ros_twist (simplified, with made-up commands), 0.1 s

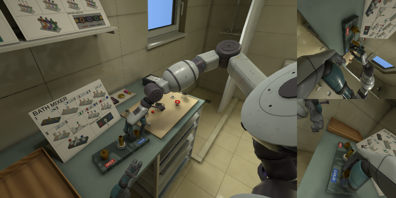R 692 -12 868, -2 0 -100, 38 92 -1, 27, tips 23 35 153, 35 79 155, 9 87 154. L 502 179 973, 7 -85 52, -45 44 78, 119, tips 21 14 152, 30 -130 154, 6 -130 154. Base. Camera 236 388 1504, 56 -61 -56, -75 -67 -1

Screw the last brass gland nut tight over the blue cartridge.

right_twist: {linear: {x: 0.000, y: 0.003, z: 0.000}, angular: {x: -0.01, y: -0.01, z: -0.87}}
right_gripper: {position: 0.012}
right_thumb: {thumb_x: 0.000, thumb_y: 0.000, thumb_z: 0.000}
right_index: {index_x: 0.000, index_y: 0.000, index_z: 0.000}
right_middle: {middle_x: 0.000, middle_y: 0.000, middle_z: 0.000}
left_twist: {linear: {x: 0.000, y: 0.000, z: 0.000}, angular: {x: 0.00, y: 0.00, z: 0.00}}
left_gripper: {position: 0.119}
left_thumb: {thumb_x: 0.000, thumb_y: 0.000, thumb_z: 0.000}
left_index: {index_x: 0.000, index_y: 0.000, index_z: 0.000}
left_middle: {middle_x: 0.000, middle_y: 0.000, middle_z: 0.000}
cmd_vel: {linear: {x: 0.000, y: 0.000}, angular: {z: 0.00}}
